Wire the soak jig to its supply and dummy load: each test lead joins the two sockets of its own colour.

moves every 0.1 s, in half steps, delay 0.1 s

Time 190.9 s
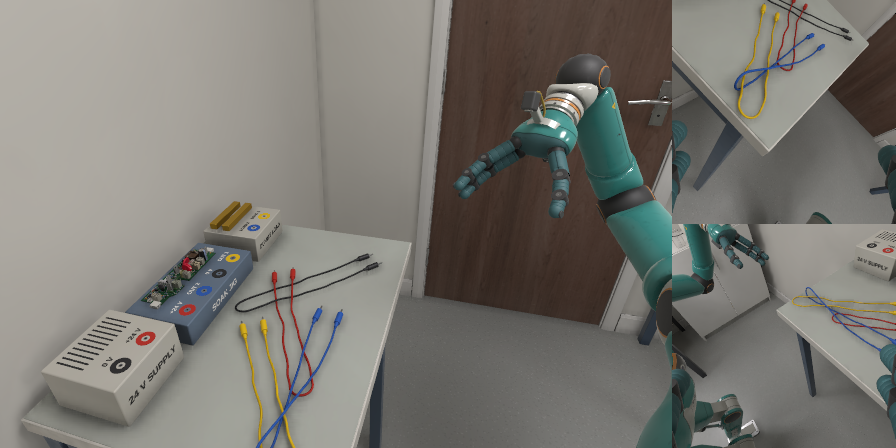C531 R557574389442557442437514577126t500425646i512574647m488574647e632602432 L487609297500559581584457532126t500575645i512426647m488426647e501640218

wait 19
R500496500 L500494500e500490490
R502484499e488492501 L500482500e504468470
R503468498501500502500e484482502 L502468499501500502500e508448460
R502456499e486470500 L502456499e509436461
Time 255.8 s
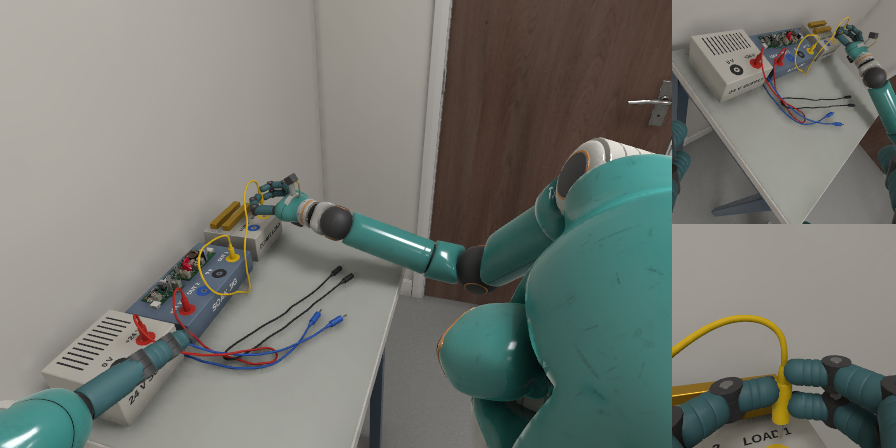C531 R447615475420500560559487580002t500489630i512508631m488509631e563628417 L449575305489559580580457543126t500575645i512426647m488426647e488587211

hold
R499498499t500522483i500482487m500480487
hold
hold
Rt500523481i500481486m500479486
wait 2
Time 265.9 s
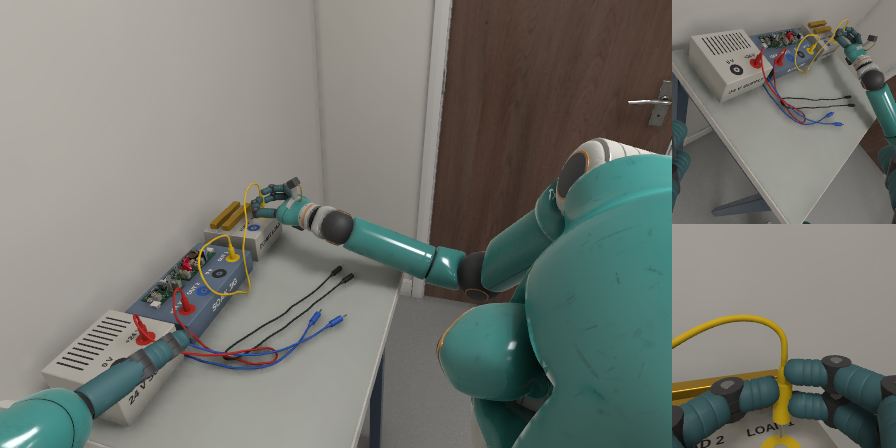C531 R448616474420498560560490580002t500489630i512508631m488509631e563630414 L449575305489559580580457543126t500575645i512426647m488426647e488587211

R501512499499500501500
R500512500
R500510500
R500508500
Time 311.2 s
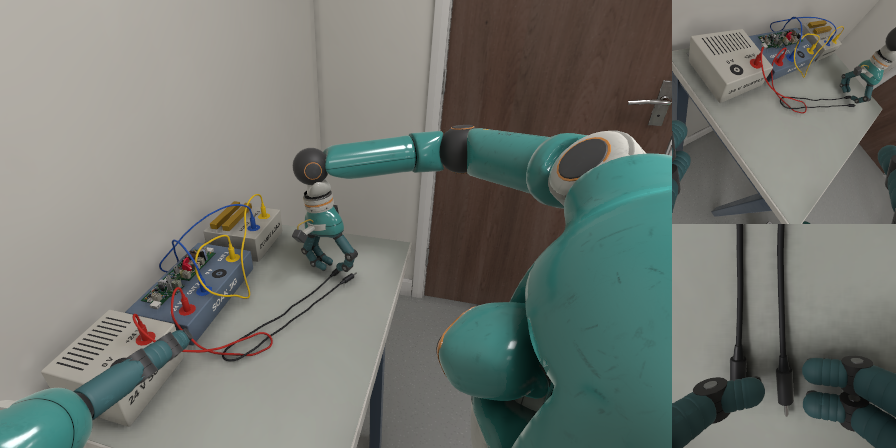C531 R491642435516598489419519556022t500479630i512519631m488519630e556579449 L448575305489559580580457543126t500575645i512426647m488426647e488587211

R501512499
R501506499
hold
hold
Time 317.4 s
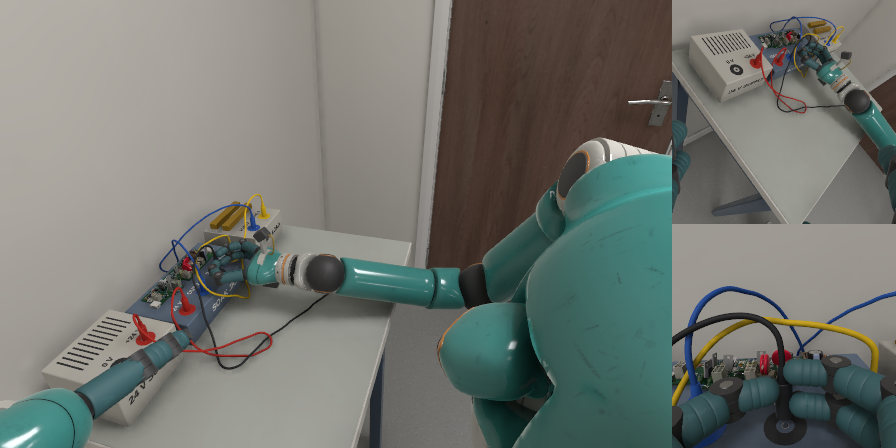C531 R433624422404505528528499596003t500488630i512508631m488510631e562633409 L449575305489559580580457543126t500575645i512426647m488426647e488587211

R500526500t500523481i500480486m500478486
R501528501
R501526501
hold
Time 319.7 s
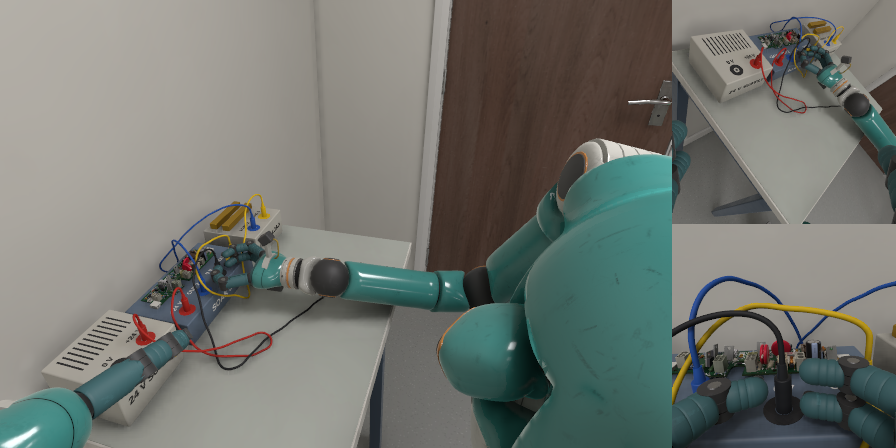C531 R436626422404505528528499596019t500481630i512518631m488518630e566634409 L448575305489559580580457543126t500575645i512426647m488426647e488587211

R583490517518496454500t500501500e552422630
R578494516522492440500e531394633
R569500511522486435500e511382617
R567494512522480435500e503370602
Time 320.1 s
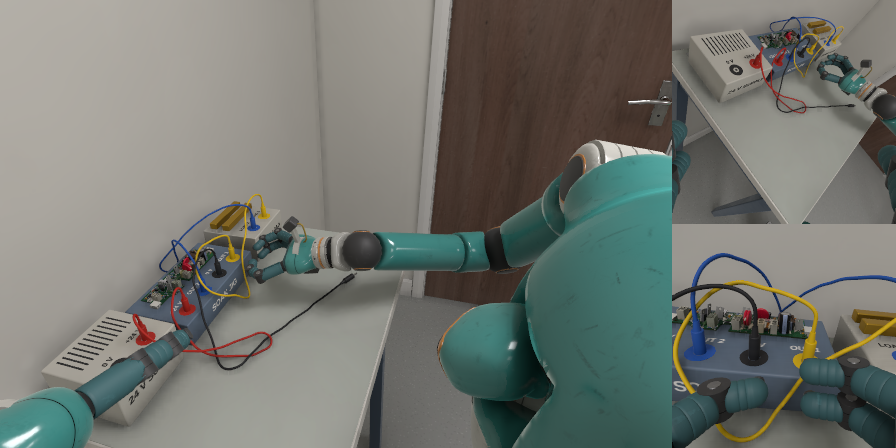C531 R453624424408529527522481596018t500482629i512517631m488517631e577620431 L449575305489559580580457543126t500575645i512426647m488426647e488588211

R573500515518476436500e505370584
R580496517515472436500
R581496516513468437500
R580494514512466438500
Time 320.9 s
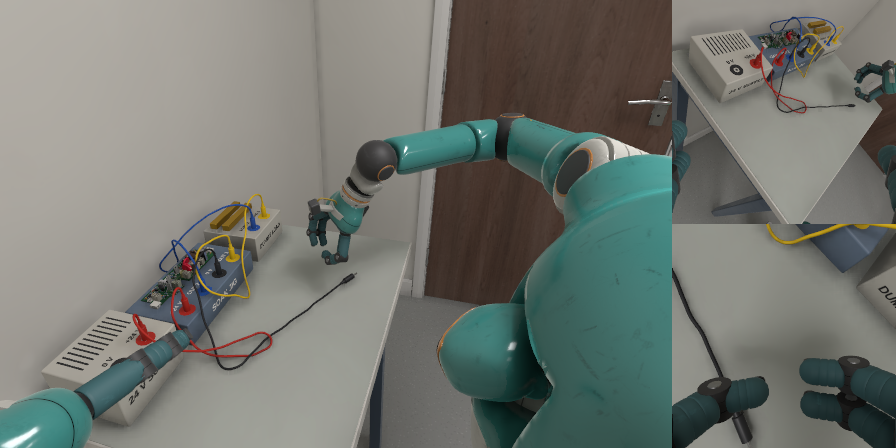C531 R487625430458590509453470583018t500482629i512517631m488517630e580573454 L449575305489559580580457543126t500575645i512426647m488426647e488587211

R553508514496468445500
R542516511495476459500
R529522509496486474500
R515518505498494486500
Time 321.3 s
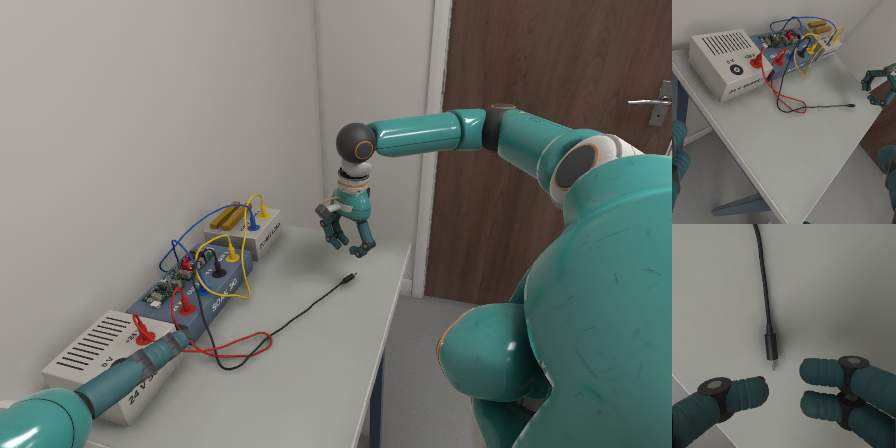C531 R499627433494600501428495569018t500482629i512517631m488517630e574570454 L448575305489559580580457543126t500575645i512426647m488426647e488587211

hold
hold
hold
R493512493t500498500i500502500m500502500
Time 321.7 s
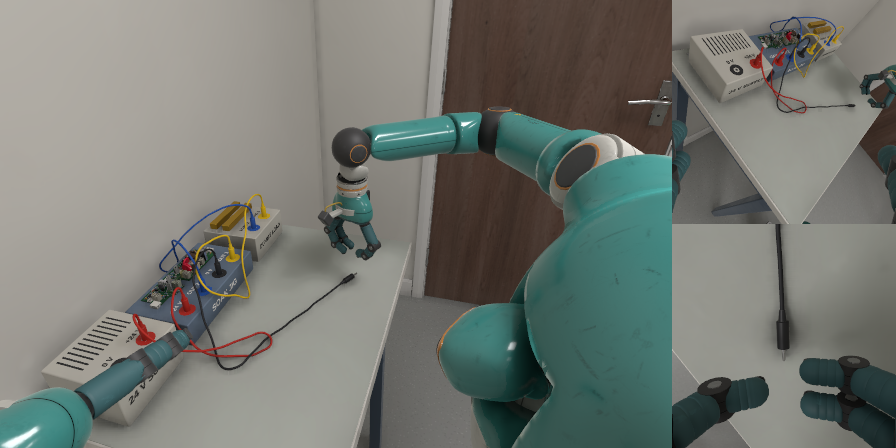C531 R502629433500600500426500567018t500482629i512517631m488517630e573571454 L448575305489559580580457543126t500575645i512426647m488426647e488587211

R487524485
R483534481500502500500
R482538483
R488542487499502501500
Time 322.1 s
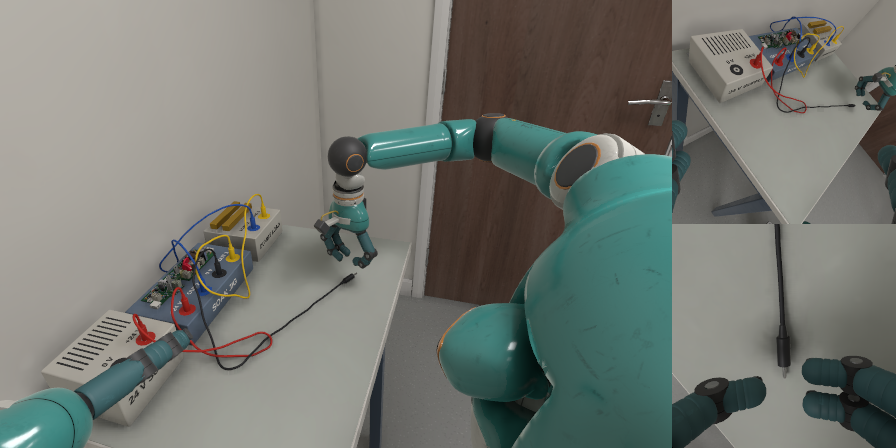C531 R499634431500600500426500568021t500480630i512519631m488519631e570575453 L448575305489559580580457543126t500575645i512426647m488426647e488587211

R492542491
R496536496
R499526499
R501516501
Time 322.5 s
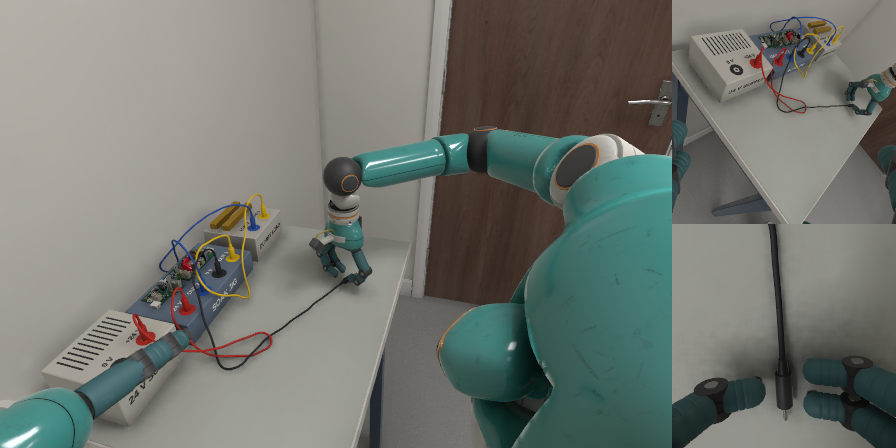C531 R497642428500600500427500568022t500480630i512519631m488519631e568581452 L449575305489559580580457543126t500575645i512426647m488426647e488587211

R500510500
R500506500
hold
R500500500
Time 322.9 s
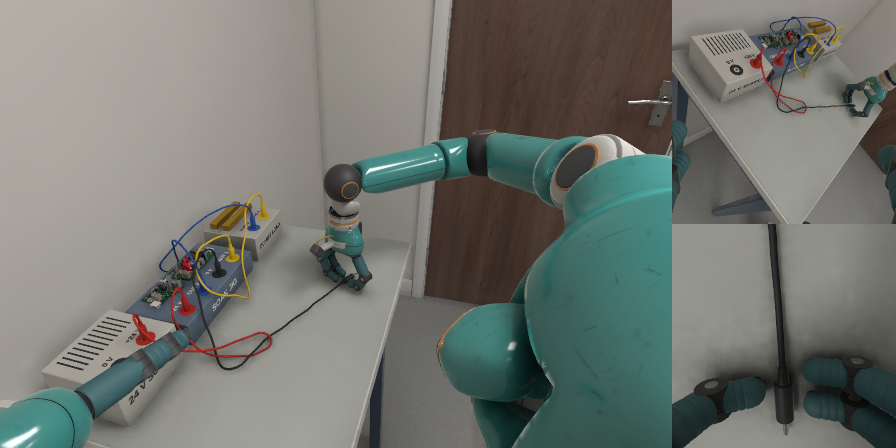C531 R497645428500600500427500568022t500480630i512519631m488519631e568582452 L449575305489559580580457543126t500575645i512426647m488426647e488587211

hold
Rt500505500i500496500m500496500
Rt500506500i500495500m500495500
Ri500495500m500495500
Rt500503500i500495500m500495500
Rt500502500i500495500m500495500
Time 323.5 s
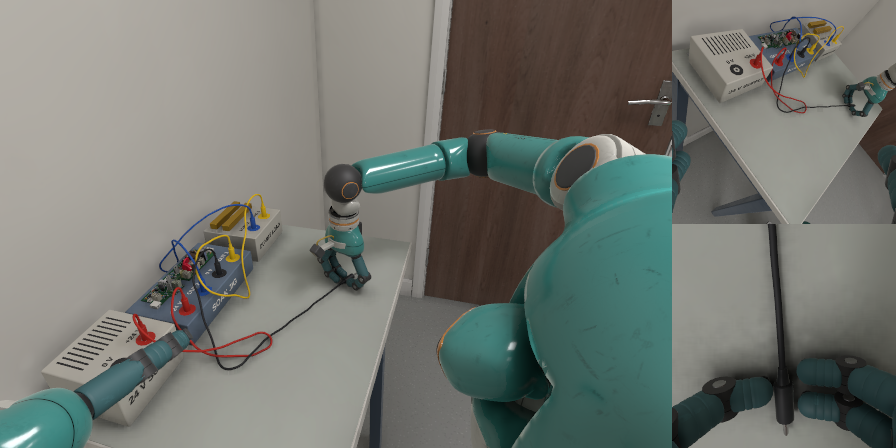C531 R497645428500600500427500568013t500485629i512515631m488515631e568582452 L449575305489559580580457543126t500575645i512426647m488426647e488587211

Rt500503500i500495500m500495500
Rt500501500i500495500m500499500
Rt500498500i500495500m500501500
Rt500504497i500497498m500496498
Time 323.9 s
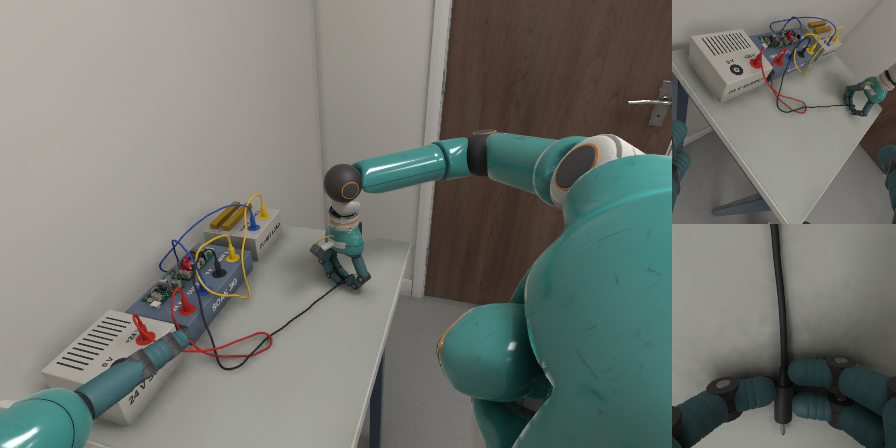C531 R497645428500600500427500568007t500487630i512510631m488512631e568582452 L449575305489559580580457543126t500575645i512426647m488426647e488587211

Rt500514491i500490493m500488493
Rt500521485i500485489m500482489
Rt500522484i500483488m500481488
Rm500481488
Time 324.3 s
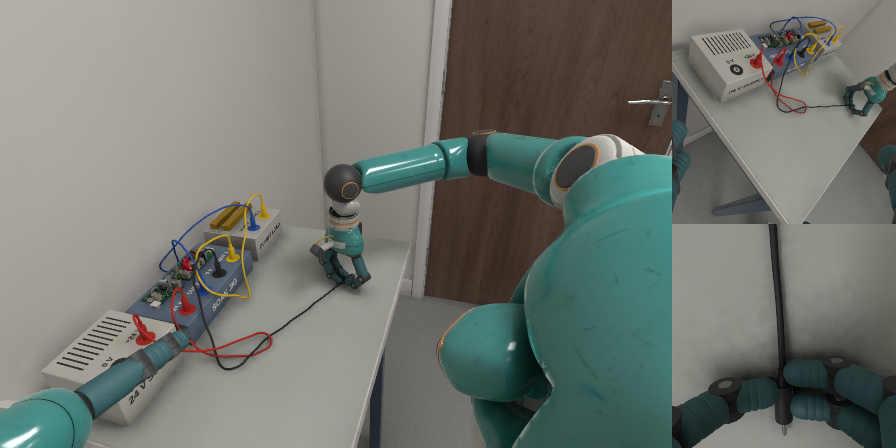C531 R497645428500600500427500568003t500489628i512508630m488510630e568582452 L448575305489559580580457543126t500575645i512426647m488426647e488587211

hold
Ri500482489m500480488
Rt500521484
hold
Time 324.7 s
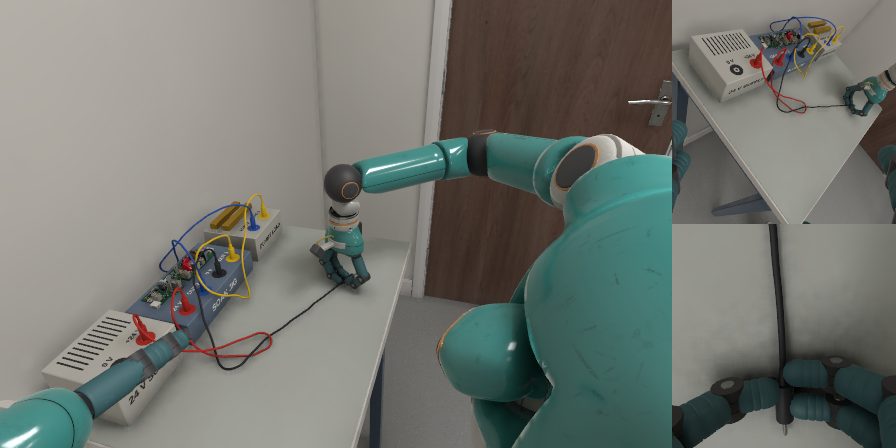C531 R497645428500600500427500568002t500489628i512508630m488510630e568582452 L449575305489559580580457543126t500575645i512426647m488426647e488587211

R499496496
R494478481
R485456462501500501500
R474438440503500506500
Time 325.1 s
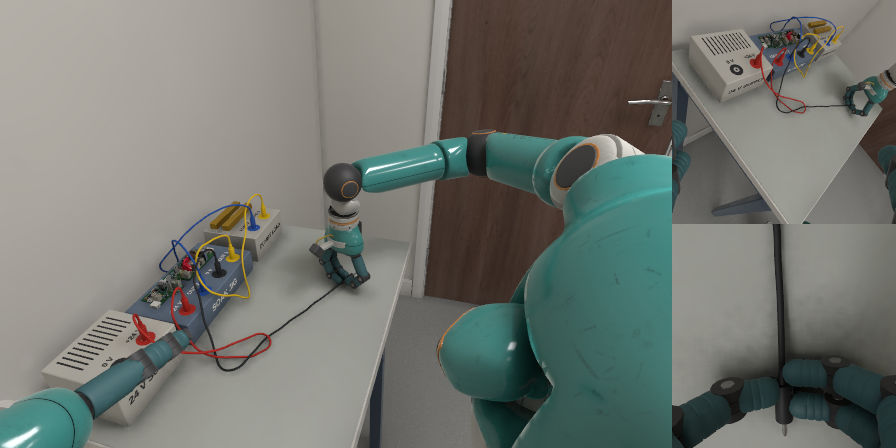C531 R497644428500600500427500568002t500489629i512508630m488510630e567581452 L449575305489559580580457543126t500575645i512426647m488426647e488587211

R464430427501500513500
R459434421500500527500
R459442418498500542500
R462454424496502552500
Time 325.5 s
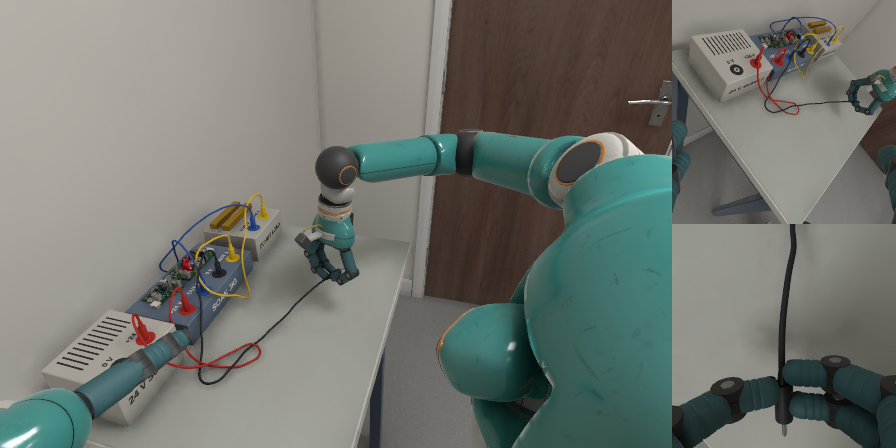C531 R489629412488599501428491568002t500489629i512508630m488510630e560581450 L448575305489559580580457543126t500575645i512426647m488426647e488587211

R465466434493502555500
R464472439491500556500
R461474438488500556500
R460476437484500554500
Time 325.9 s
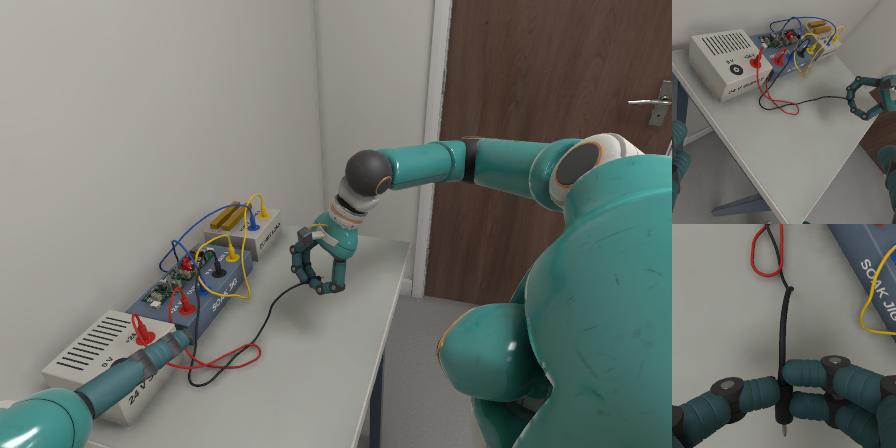C531 R480620397450587497437466570002t500489629i512508630m488510630e562585449 L449575305489559580580457543126t500575645i512426647m488426647e488587211

R458480435484500554500
R455482435481500554500
R451482434479502554500e511594450
R444484432474506552500e505606428
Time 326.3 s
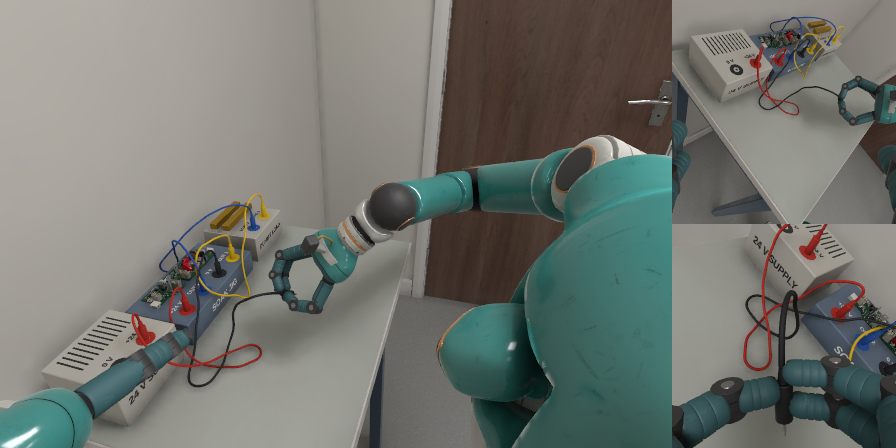C531 R470614382420559488454453576002t500489629i512508630m488510630e564600443 L449575305489559580580457543126t500575645i512426647m488426647e488587211

R439486429467512551500e498618399
R432488430462520545500
R426488432460528539500
R426490438460538533500
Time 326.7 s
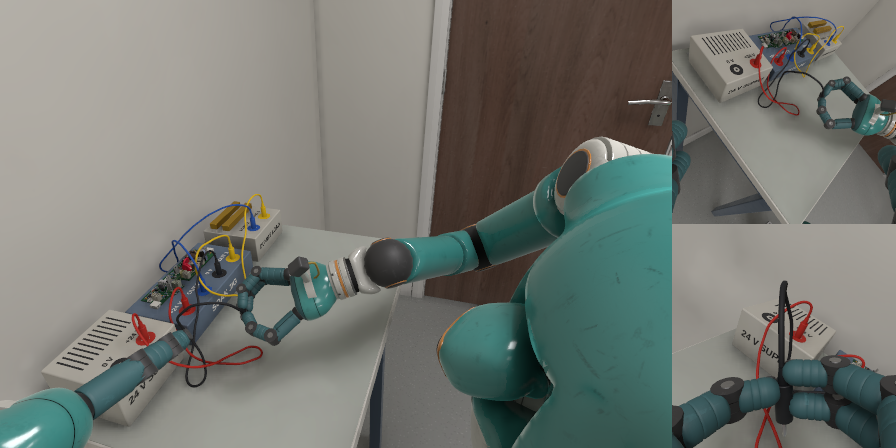C531 R457610367404523487478460589002t500489629i512508630m488510630e563624423 L449575305489559580580457543126t500575645i512426647m488426647e488587211

R426494448459544526500e473566296
R417496461464544519500e458524312
R403500469469542517500e440492331
R393506483480530510500e425468390
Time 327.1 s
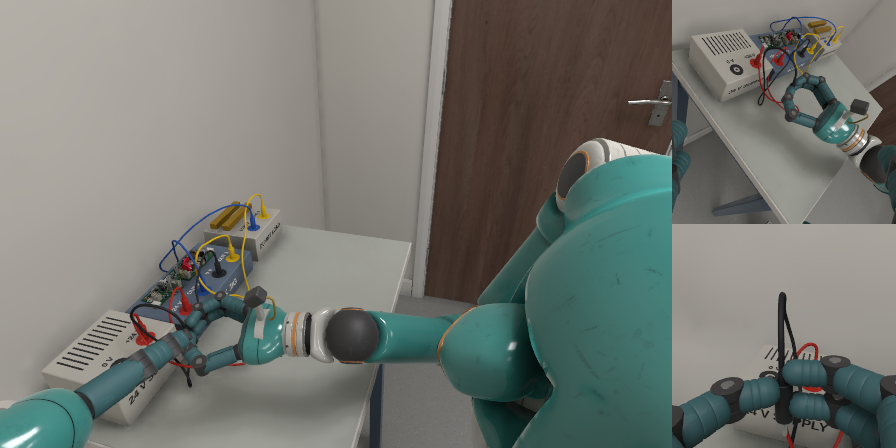C531 R440608357401503513512487598002t500489629i512508630m488510630e556639381 L449575305489559580580457543126t500575645i512426647m488426647e488587211

R392514500491516505500e418458450
R409514515497508503500
R435514521
R467506517
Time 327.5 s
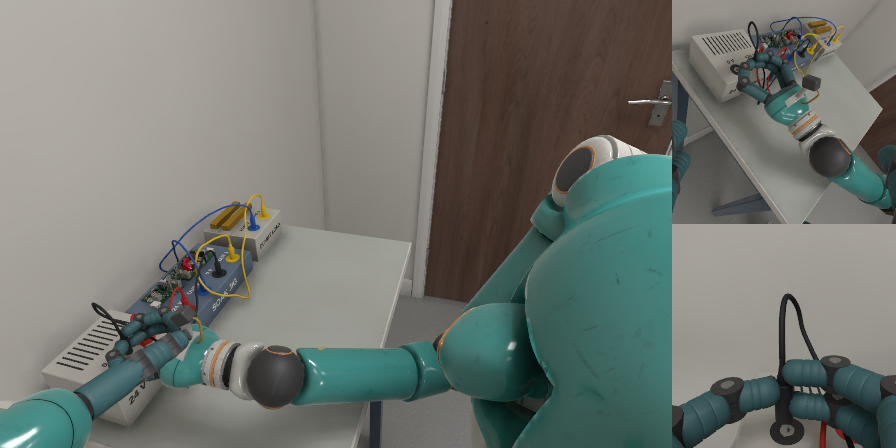C531 R420610355404500527527498596002t500489629i512508630m488510630e541631366 L448575305489559580580457543126t500575645i512426647m488426647e488587211

R490502509
hold
hold
R499500501
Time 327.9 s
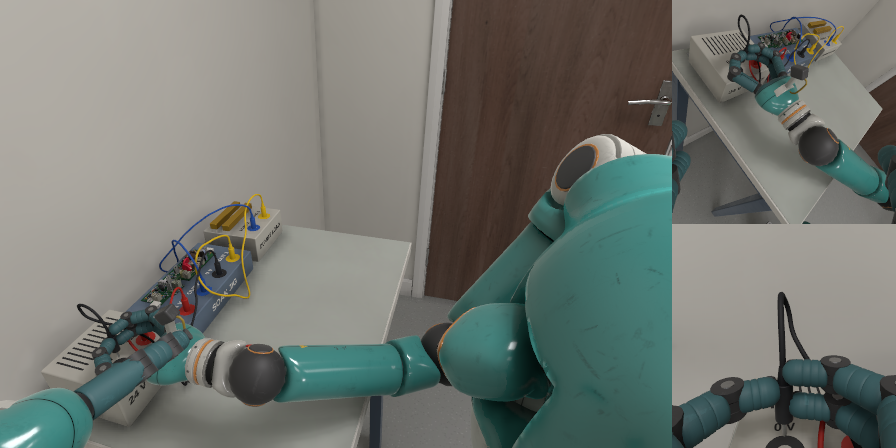C531 R414611357404500527527498596002t500489629i512508630m488510630e538629366 L449575305489559580580457543126t500575645i512426647m488426647e488587211

hold
R499502501501500499500
R499506499504500499500
R497510497506500497500
R497512497506500497500
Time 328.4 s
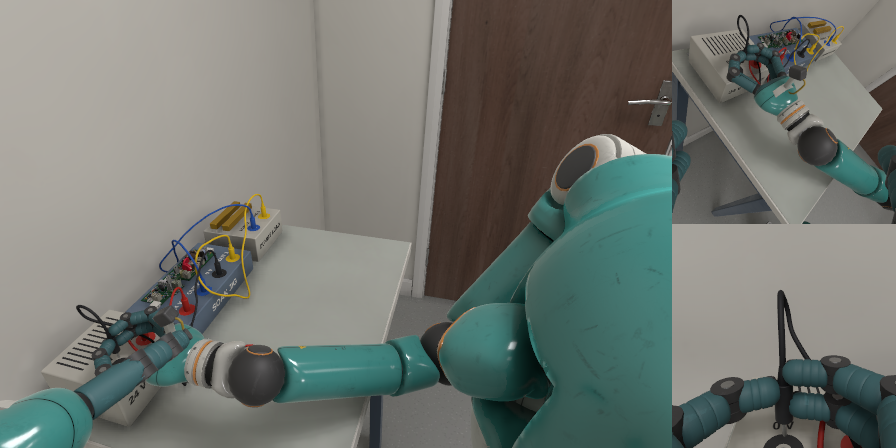C531 R414612357404500527527496596002t500489629i512508630m488510630e538629366 L449575305489559580580457543126t500575645i512426647m488426647e488587211

R497510500504500499500
R497512500503500500500
R499512499503500500500
R500510500
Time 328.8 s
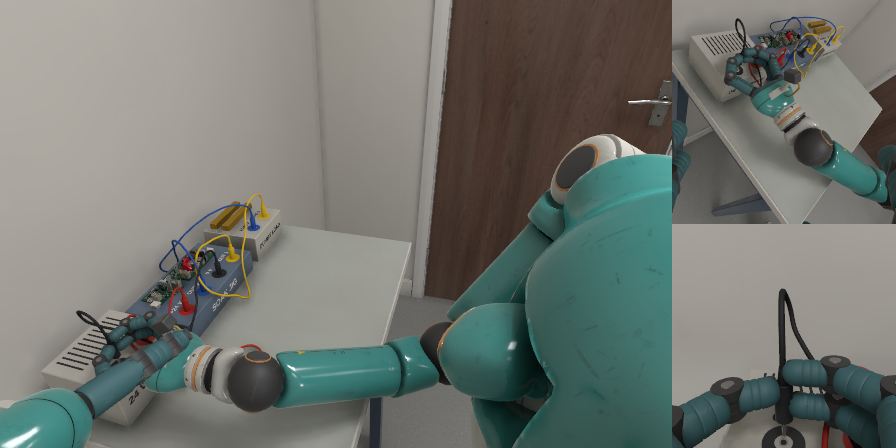C531 R413614357404500528527492596002t500489629i512508630m488510630e538629366 L449575305489559580580457543126t500575645i512426647m488426647e488587211

R500510500
R500510500
R500508500
hold
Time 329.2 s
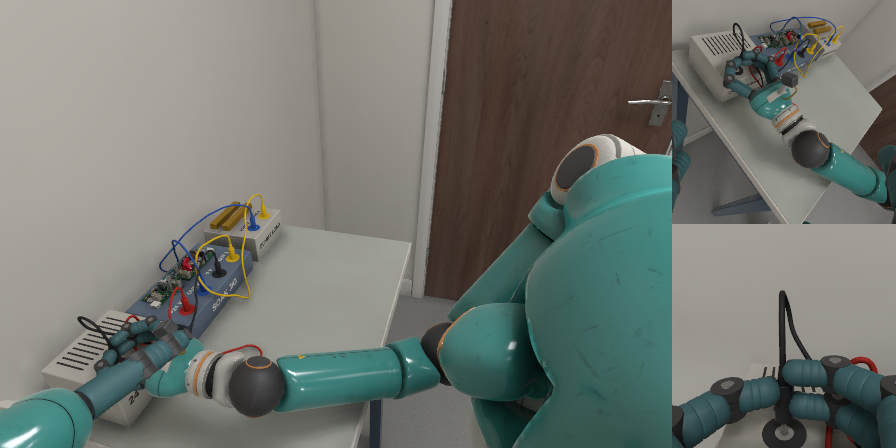C531 R413616356404500527527492596002t500489629i512508630m488510630e538630366 L449575305489559580580457543126t500575645i512426647m488426647e488587211

hold
R500512503
R500520503
R501524501
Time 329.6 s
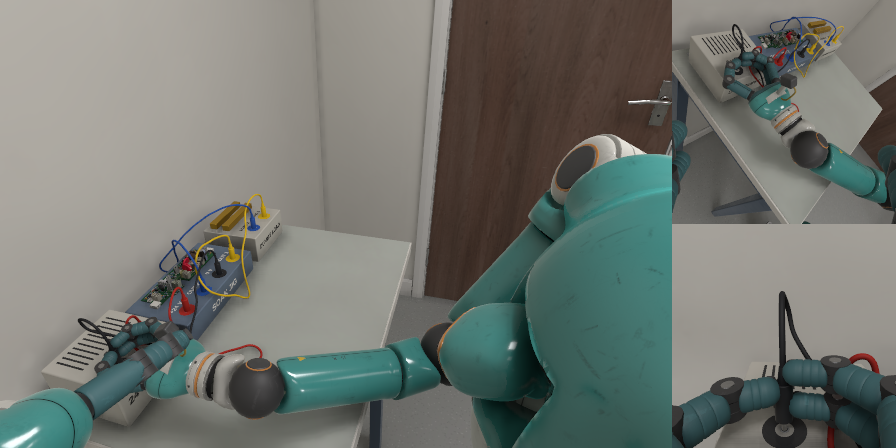C531 R413618357404499527527492596002t500489629i512508630m488510630e538630366 L449575305489559580580457543126t500575645i512426647m488426647e488587211

R501526501
R500528503
R500528503t500522483i500481488m500479487
R499522501
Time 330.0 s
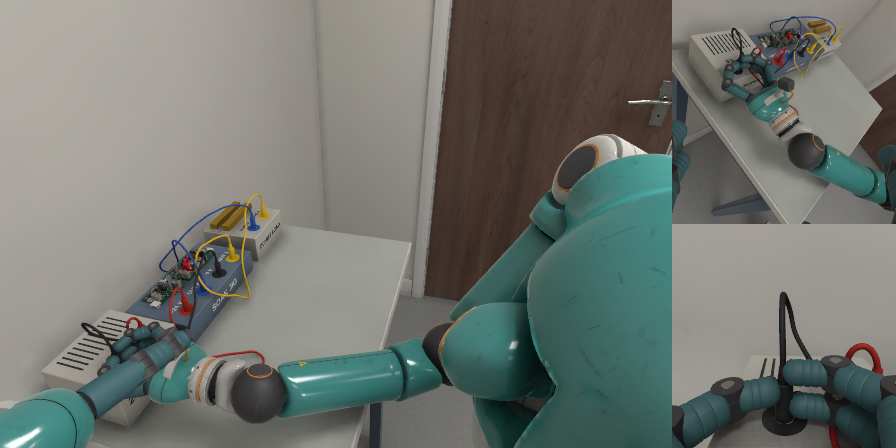C531 R413619356404499527527492596002t500489629i512508630m488510631e539630366 L449575305489559580580457543126t500575645i512426647m488426647e488587211

hold
hold
hold
R499512501
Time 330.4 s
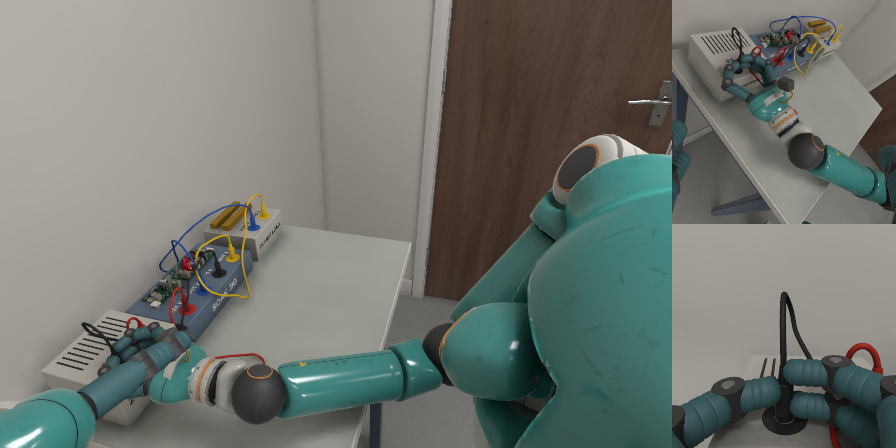C531 R414619356404498527527492596002t500490629i512508630m488510631e539630366 L449575305489559580580457543126t500575645i512426647m488426647e488588211

R499504501
R499500501
R499498501
hold
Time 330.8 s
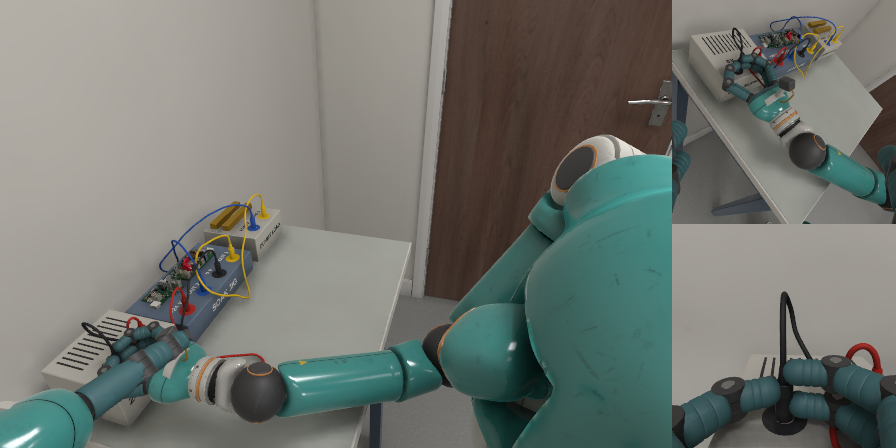C531 R414619356404500527527492596002t500490629i512508630m488510631e539630366 L449575305489559580580457543126t500575645i512426647m488426647e488588211

R499498501
hold
hold
R499500501t500522482i500481487
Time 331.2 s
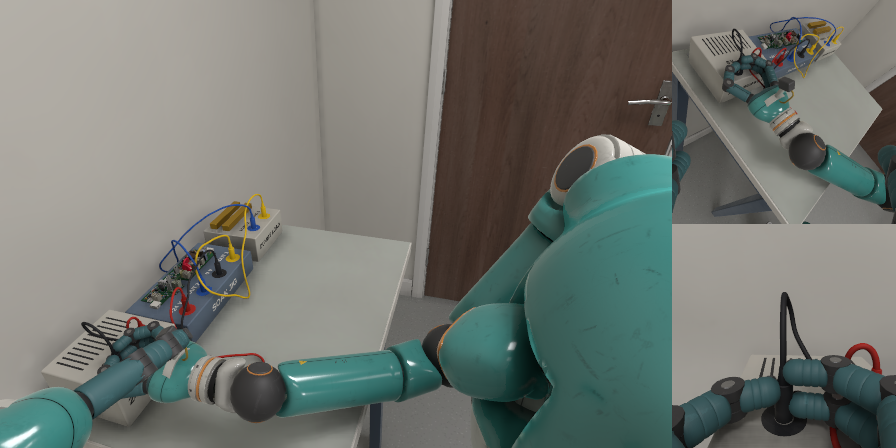C531 R413619357404500527527492596002t500489630i512508630m488510631e539630366 L449575305489559580580457543126t500575645i512426647m488426647e488587211

R499502501t500516488i500488492m500486491
Rt500502497i500501498m500499497
R500502500t500491501i500510500m500508499
R501502499t500490501i500512500m500509499
R507502496t500490501i500511501m500510500e505504506
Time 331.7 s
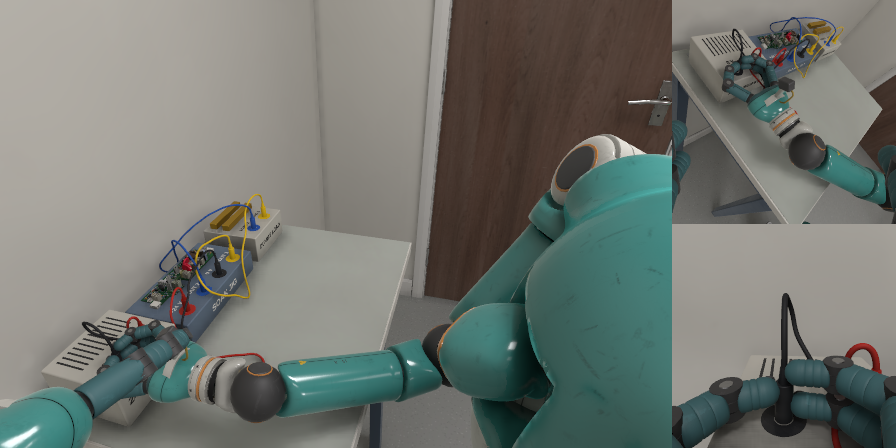C531 R413619357404499527527492596006t500488629i512510629m488512630e539630366 L449575305489559580580457543126t500575645i512426647m488426647e488587211

R530498495t500495500i500505501m500508501
R557488497500498500500t500499499
R580482509501488504500m500502500
R595480522503476506500t500501500i500499500m500498500e588542574
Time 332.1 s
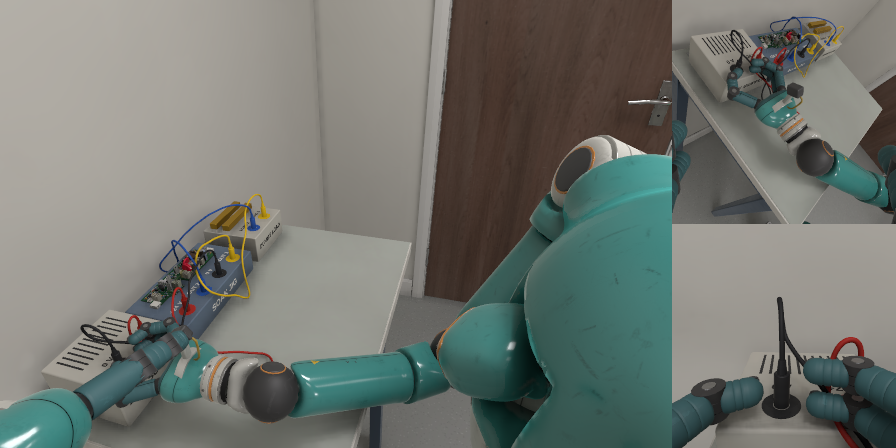C531 R420618356404500527527492596025t500479630i512520631m488522631e544633367 L448575305489559580580457543126t500575645i512426647m488426647e488587211

R585484532507464505500m500497500e577526625
R568484533510454502500e553496664
R555486531508456491500e528464681
R549482528505462479500e505432676
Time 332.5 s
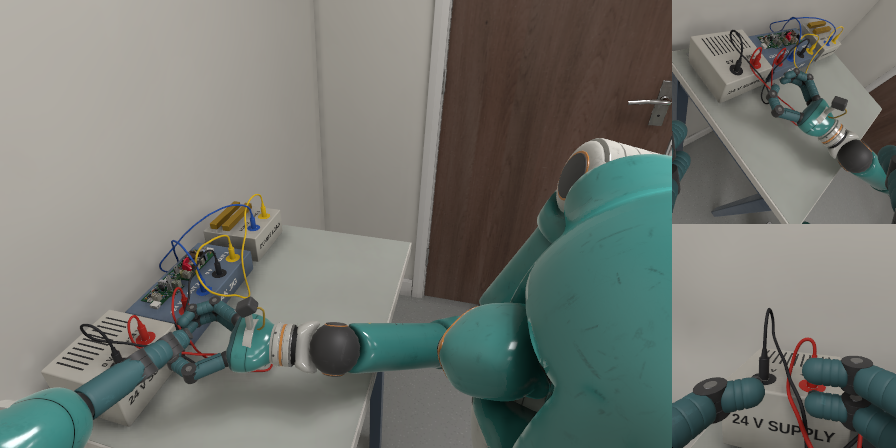C531 R438613361400496503503488599022t500479629i512519631m488520631e560638391 L449575305489559580580457543126t500575645i512426647m488426647e488587211

R547480528503472465500e486408661
R544478528502482455500e470396634
R544478525501492448500e458396600
R543478521500500443500
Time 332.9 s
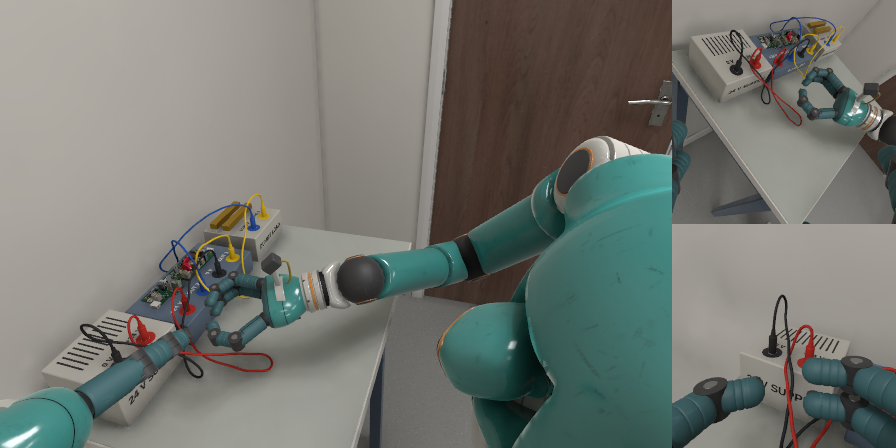C531 R447610366403515482481488597022t500480630i512519631m488519631e558621425 L449575305489559580580457543126t500575645i512426647m488426647e488587211

R542472516499510442500
R539472513499522442500
R536474508499534448500e408446478
R531476505500540455500
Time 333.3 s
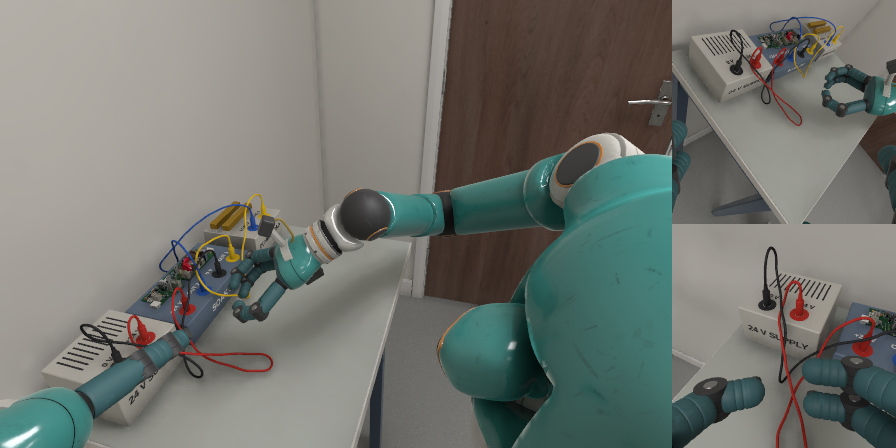C531 R458605371419557487483498599022t500480630i512519631m488519631e545604433 L449575305489559580580457543126t500575645i512426647m488426647e488587211

R524478503499536466500
R517484501500528479500
R508492500499516490500
R501498499499506496500
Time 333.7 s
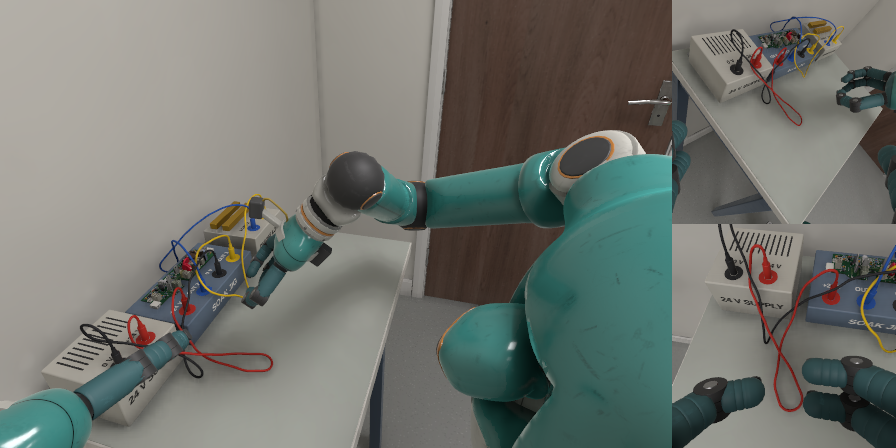C531 R464601372435576505508500600022t500480630i512519631m488519631e530597426 L448575305489559580580457543126t500575645i512426647m488426647e488587211

hold
hold
hold
hold
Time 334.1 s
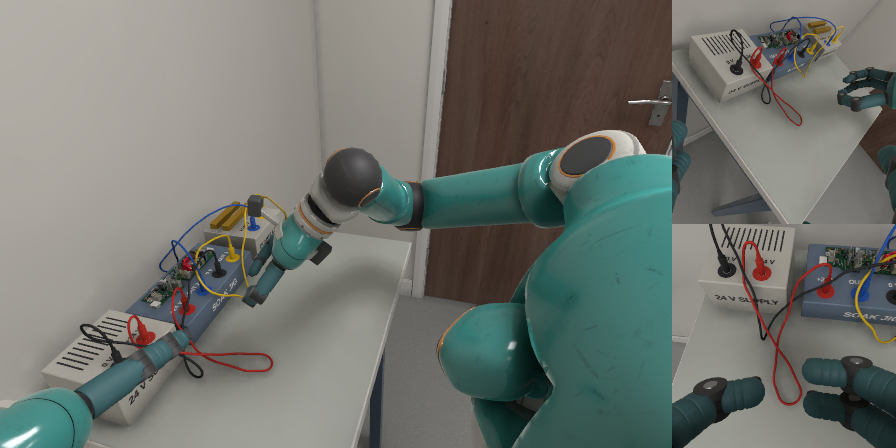C531 R464601372436577507510500599022t500480630i512519631m488519631e528596425 L449575305489559580580457543126t500575645i512426647m488426647e488587211

hold
hold
hold
hold
